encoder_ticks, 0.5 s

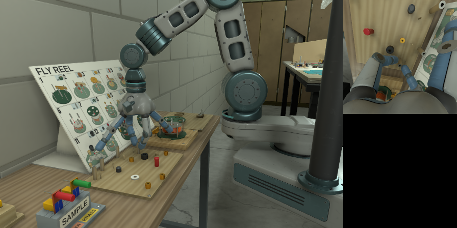R joints -39 -7 7 124 0 48 47, 404 323 38, 0 0 -100, 100 -2 0, 18, tips 0 -19 157, 124 0 138, 0 18 158, -124 0 138. Torso joints 583. Base. Camera -233 713 317, 75 -62 -25, -64 -77 -1
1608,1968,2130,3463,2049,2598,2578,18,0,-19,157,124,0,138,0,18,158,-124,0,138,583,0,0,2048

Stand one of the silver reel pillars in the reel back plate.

1608,1968,2130,3463,2049,2599,2578,0,0,-12,157,124,0,138,0,10,158,-124,0,138,583,0,0,2048
